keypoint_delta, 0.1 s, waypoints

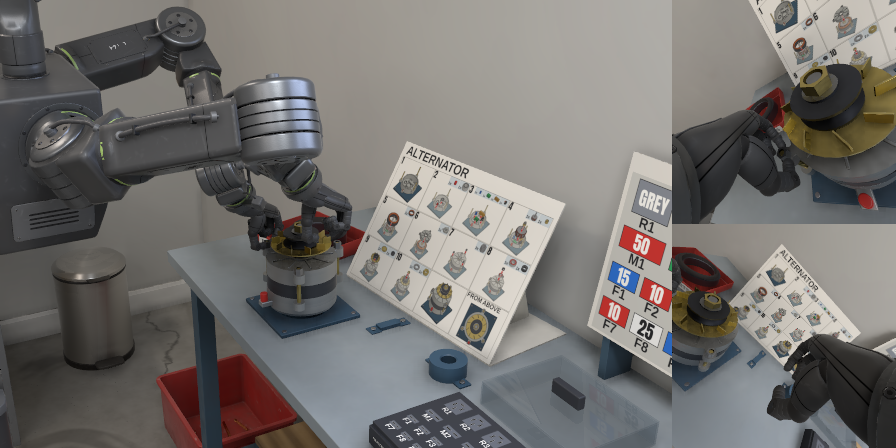R -18 574 1282, 0 100 0, 78 0 63, 13, tips 14 21 90, 14 57 92, 6 37 62, -8 33 56, -18 33 50. L -132 682 1490, 4 100 -3, -55 0 -83, 7, tips 15 -25 90, 15 -53 92, 6 -37 62, -8 -34 56, -18 -33 50. Base. Camera 795, 0 39 92, 100 0 0

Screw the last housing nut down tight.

R500500500497500497504500503t500500501i500501500m500500500r500500499l501500499 L500500500503499504498499497t500498500i500505500m500500499r500500499l500500500 B500500500
